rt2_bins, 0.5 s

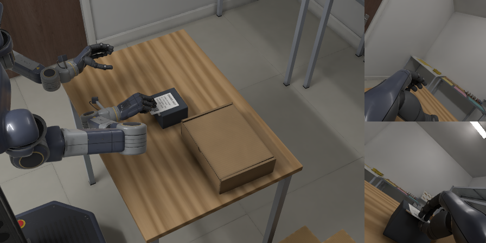R 539 23 81, 79 0 -62, 62 -1 79, 4, tips 15 36 124, 24 55 126, 7 56 125, -10 40 66, -22 39 60. L 466 235 183, 91 -35 -21, -39 -89 -23, 70, tips 15 -4 125, 21 -89 126, 4 -89 126, -13 -89 122, -28 -91 108. Base. Camera 95 -1131 1380, 30 59 -75, 90 -44 0

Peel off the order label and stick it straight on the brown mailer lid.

0 128 128 128 128 128 128 255 129 131 127 127 126 127 127 126 127 128 128 125 129 129 124 128 128 128 128 128 128 70 128 128 128 128 128 128 128 128 128 128 128 128 128 128 128 128 128 128
